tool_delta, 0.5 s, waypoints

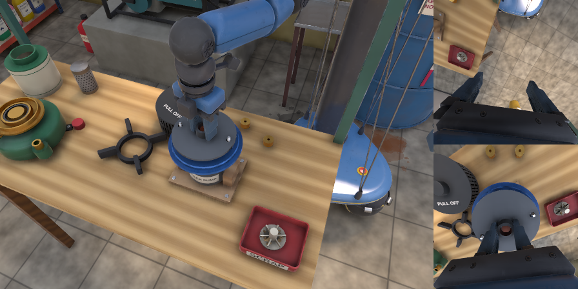R -53 535 450, 1 100 0, 78 0 -62, 32. L 360 389 283, 0 100 0, 99 0 -15, 94. Base. Camera 716, -3 80 60, 100 4 0

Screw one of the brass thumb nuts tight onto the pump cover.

R500500496500500500514 L500500500 B500500500
